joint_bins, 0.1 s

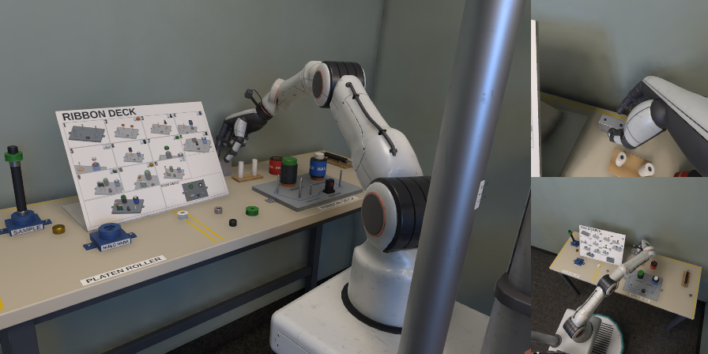R joints 30 54 51 29 63 -51, 835 -237 76, 6 46 -88, 99 -13 0, 23, tips 21 36 177, 21 98 179, 9 61 105, -14 57 94, -30 55 84. Torso joints 428. Base. Camera -204 604 450, 67 -68 -32, -70 -71 5

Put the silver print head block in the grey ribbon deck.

127 129 131 131 125 126 30 127 122 130 126 134 130 128 129 130 128 128 129 128 128 129 128 128 128 128
